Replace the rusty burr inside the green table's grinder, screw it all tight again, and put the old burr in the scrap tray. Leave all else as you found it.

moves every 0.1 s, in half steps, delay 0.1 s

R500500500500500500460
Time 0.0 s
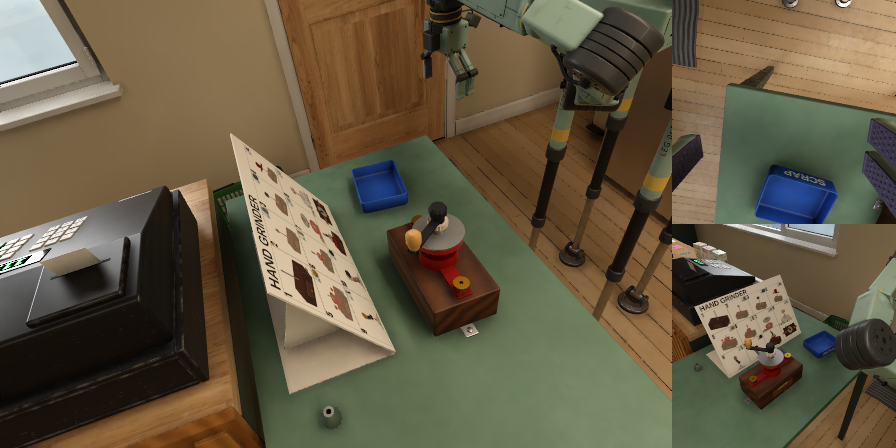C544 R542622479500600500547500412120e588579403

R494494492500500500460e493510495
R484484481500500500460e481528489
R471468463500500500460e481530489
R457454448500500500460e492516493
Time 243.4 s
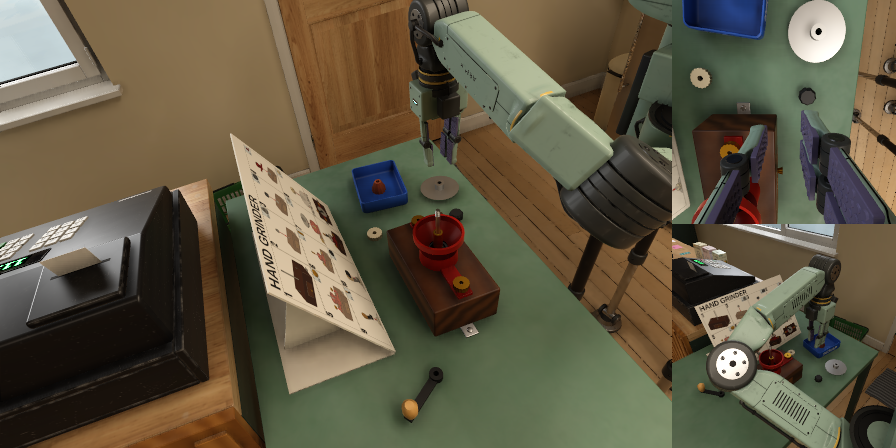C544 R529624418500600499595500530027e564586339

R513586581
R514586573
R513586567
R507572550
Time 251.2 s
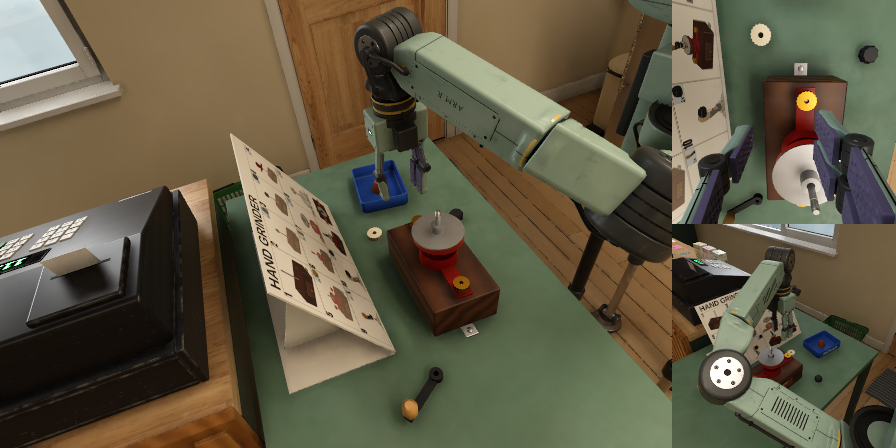C544 R507620394501600499595500530050e570586333

R457588552
R459592549
R462594545
R467590541
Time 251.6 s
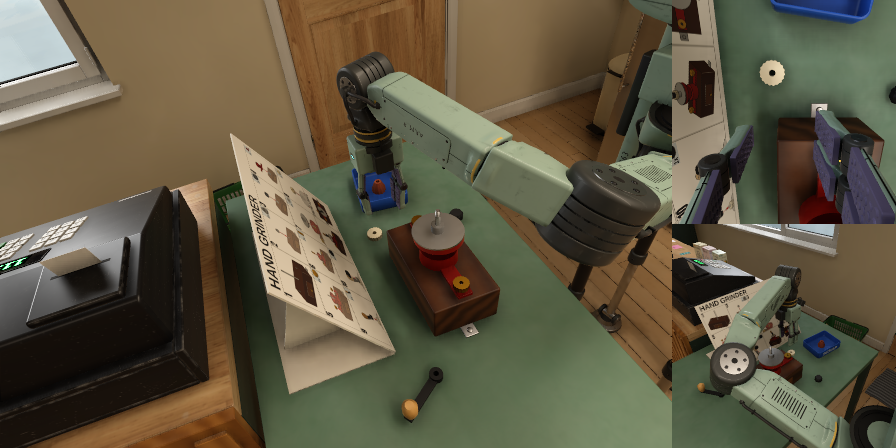C544 R498638404501600499595500530050e559593339

R469588537
R477570527
R486550518
R495524507
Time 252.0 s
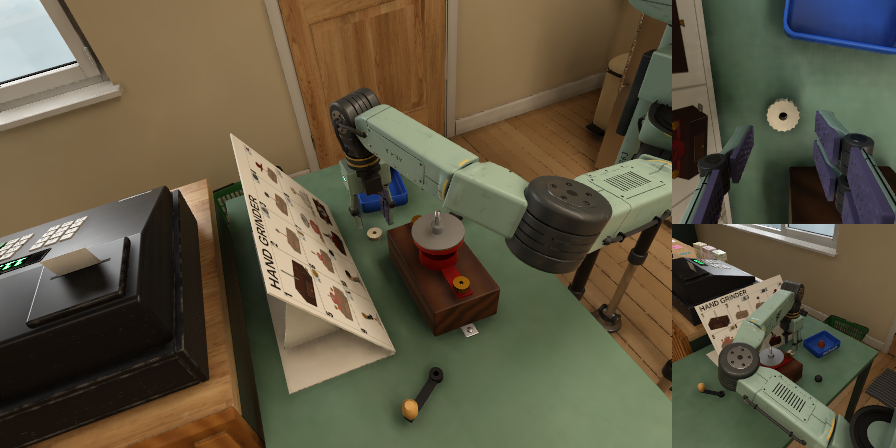C544 R493654411501600499595500530050e552601343

hold
hold
R500500500
R500504500
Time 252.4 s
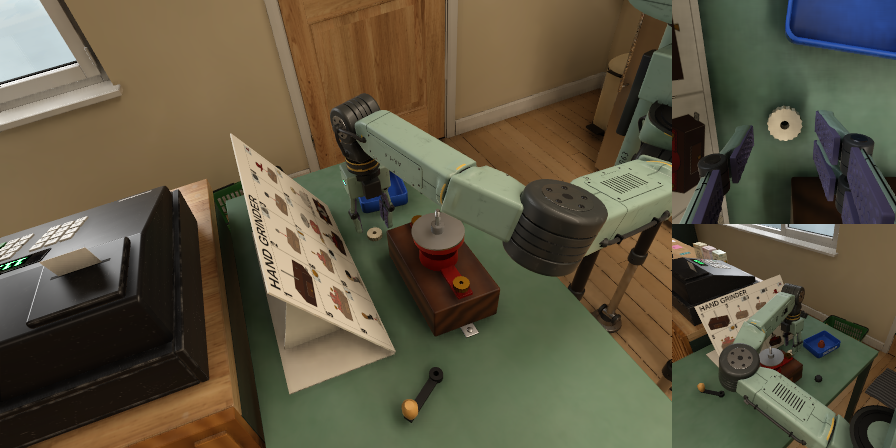C544 R492656412500600500595500530050e551602343

R500518500
R500532500
R500536500
R500530500
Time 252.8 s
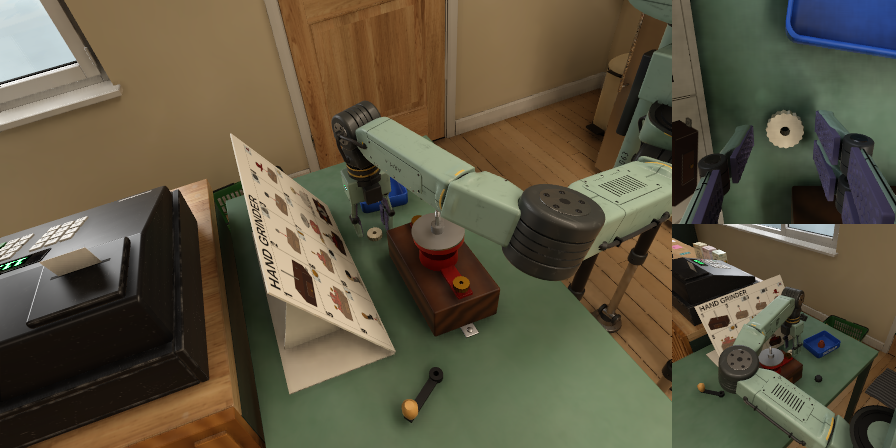C544 R492661412500600500595500530050e551604343

R502516499
hold
hold
hold
R498500501500500500460
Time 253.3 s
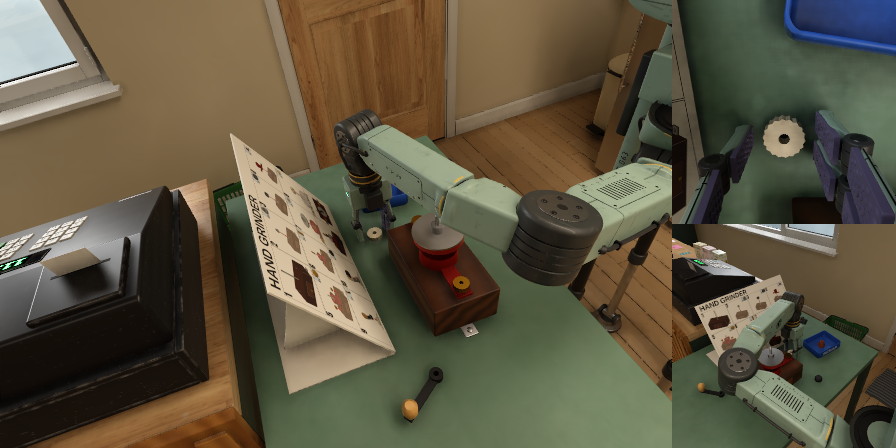C544 R493664412500600500595500530050e550606342

R498500501500500500460
R500500500500500500460
R500500500500500500460
R500500500500500500462
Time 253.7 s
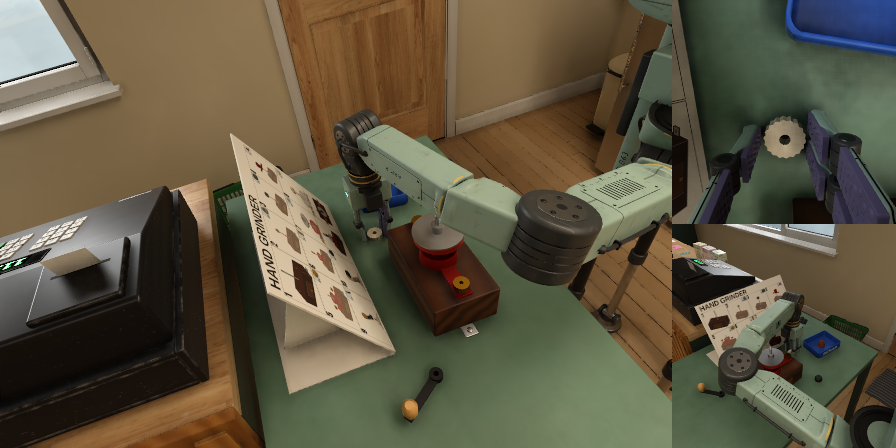C544 R493664412500600500595500530034e550606343

R500500500
hold
hold
hold
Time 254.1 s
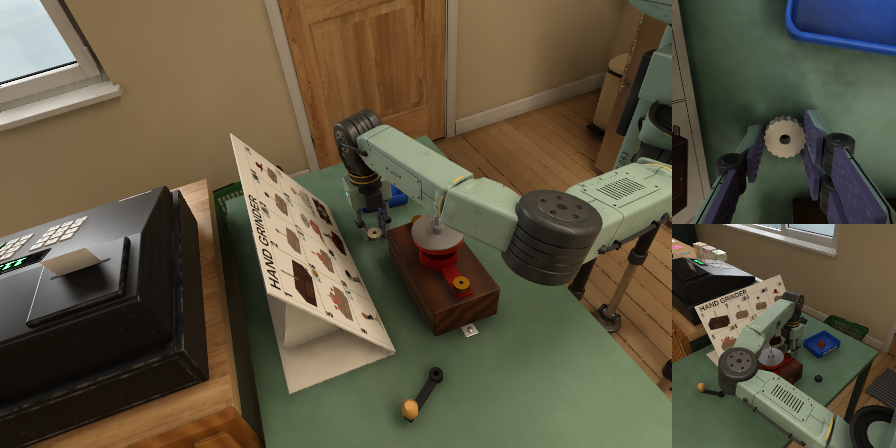C544 R493664412500600500595500530031e550606343

hold
R500490500
R500472500
R503446496
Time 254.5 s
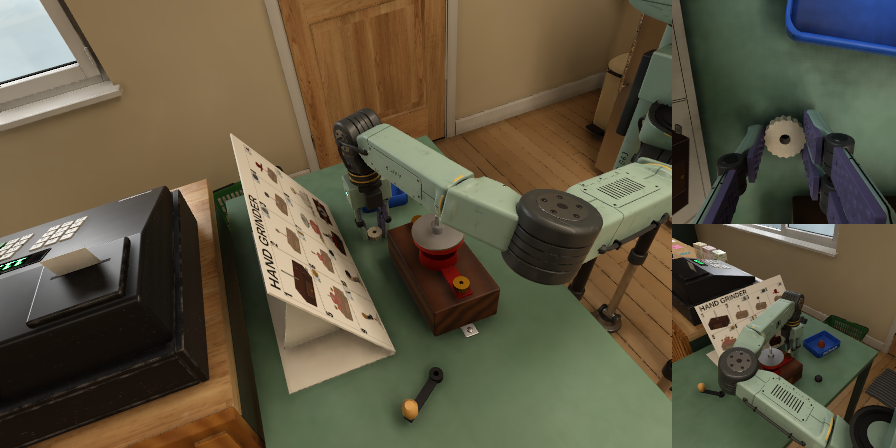C544 R492662412500600500595500530031e550605343

R508422489
R514404482
R519396475
R526398467
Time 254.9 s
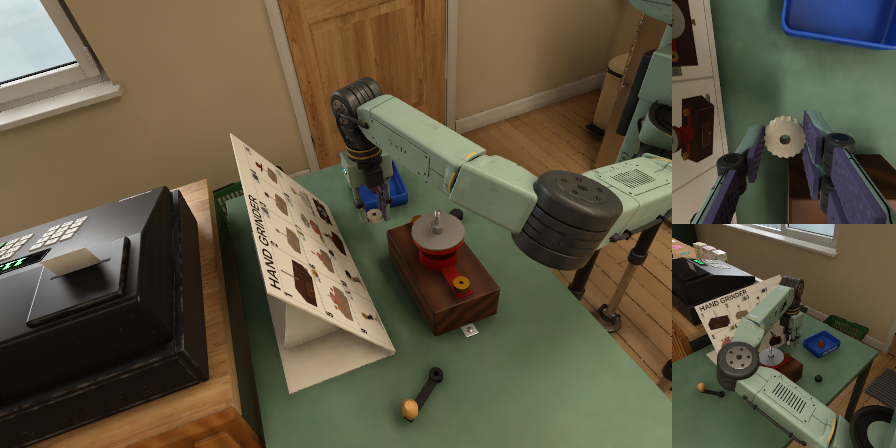C544 R494645409500600500595500530031e553598342

R533404459
R541408451
R546416444
R551426437
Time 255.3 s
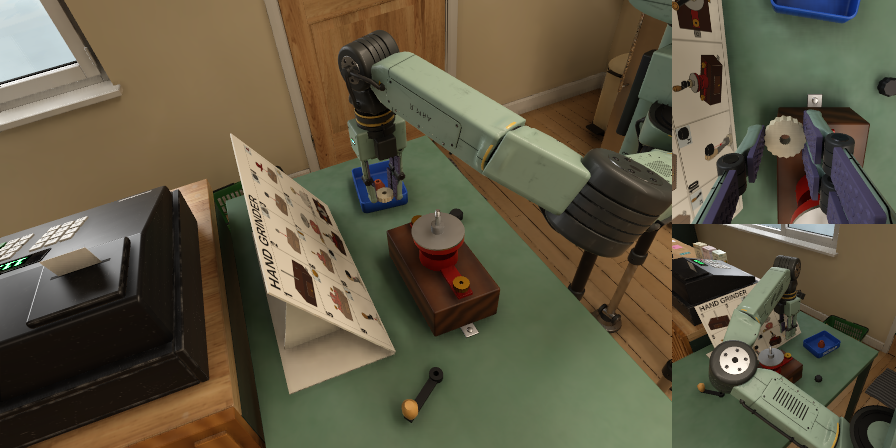C544 R502625400499600500595501530031e562589339

R557436430
R561454425
R563468420
R555488431
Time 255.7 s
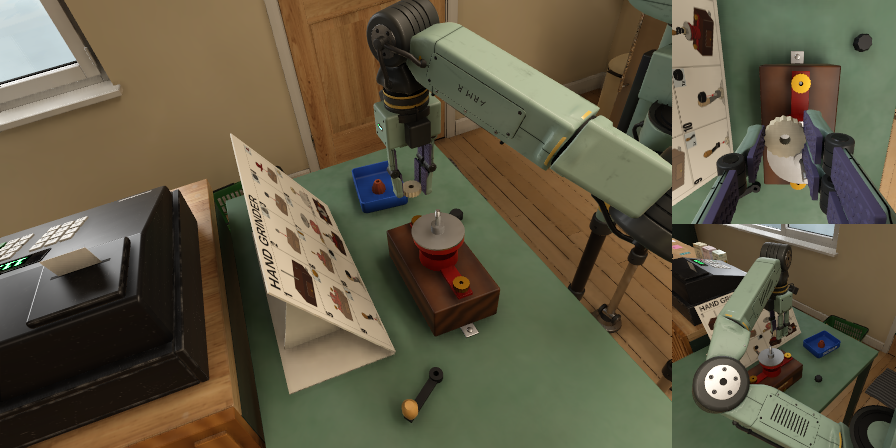C544 R514613385499600500595501530031e575585330

R541506451
R523512471
R509508487
hold
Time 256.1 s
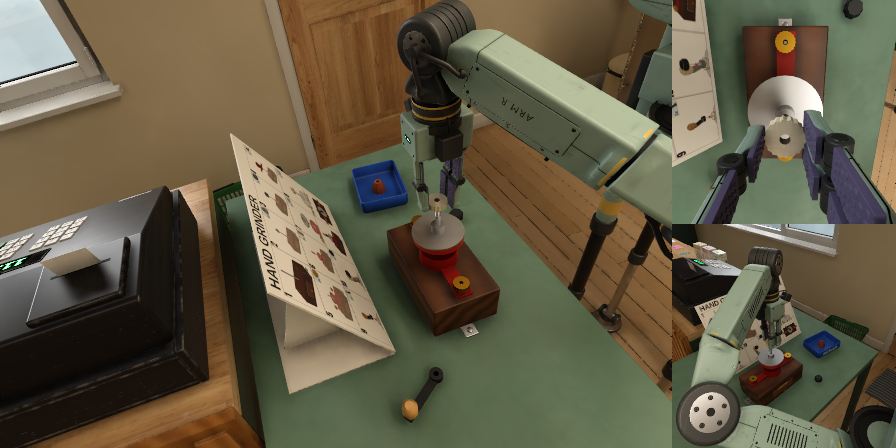C544 R521613376500600500595500530031e584587322

hold
hold
R498510501
R499520503
R500524500
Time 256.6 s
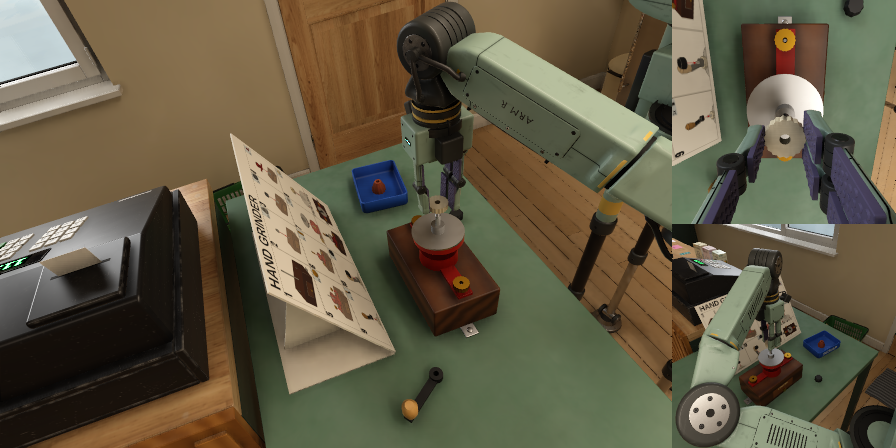C544 R521615376500600500595500530031e585588322

R502524499
R500526500
R500528500
R500526500
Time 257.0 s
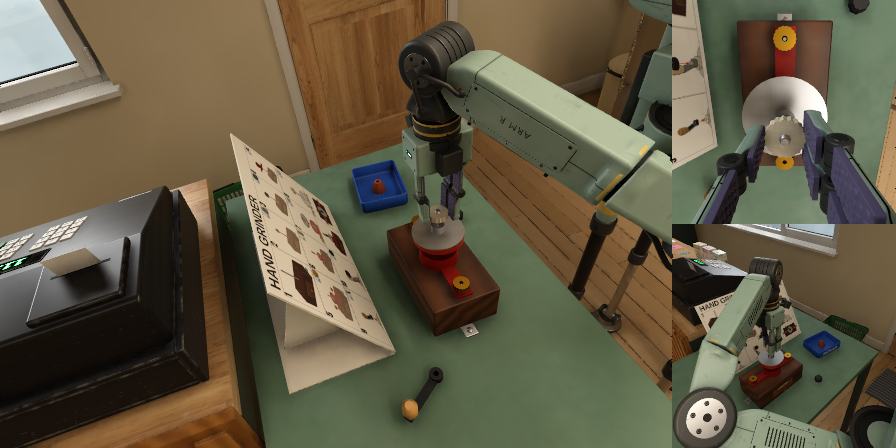C544 R521620376500600500595500530031e585590321

R500522500
R500514500
hold
R500500500
